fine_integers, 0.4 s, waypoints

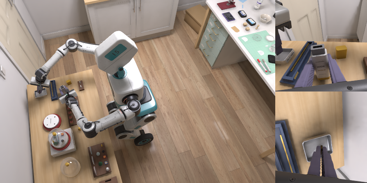R 679 -240 44, 36 -12 -93, 88 -29 38, 5. L 502 -205 42, 25 -87 -42, -96 -28 0, 33. Base. Camera 251 839 1537, -18 -48 -86, -94 33 1
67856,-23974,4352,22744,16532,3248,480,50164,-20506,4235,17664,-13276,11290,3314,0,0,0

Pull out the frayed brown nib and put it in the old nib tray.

67727,-23965,3339,22746,16535,3248,1780,50148,-20501,4252,17660,-13274,11291,2317,-8,1,0
